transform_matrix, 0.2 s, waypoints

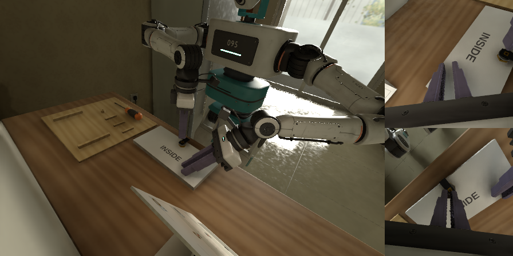R 432 66 72, -2 -1 -100, 66 75 -2, 8. L 502 172 34, 51 -48 -71, -69 -73 0, 16. Base. Camera 773 419 438, -61 -55 -57, -72 68 11
right matrix: -0.748 0.663 -0.020 0.432 0.663 0.748 -0.006 0.066 0.011 -0.018 -1.000 0.072; gripper: 0.008
left matrix: 0.518 -0.688 0.509 0.502 -0.490 -0.726 -0.483 0.172 0.701 0.001 -0.713 0.034; gripper: 0.016
base: 0.000 0.000 0.000

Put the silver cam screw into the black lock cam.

right matrix: -0.751 0.660 -0.018 0.431 0.661 0.751 0.000 0.071 0.014 -0.012 -1.000 0.056; gripper: 0.006
left matrix: 0.525 -0.690 0.498 0.500 -0.495 -0.723 -0.481 0.173 0.692 0.006 -0.722 0.026
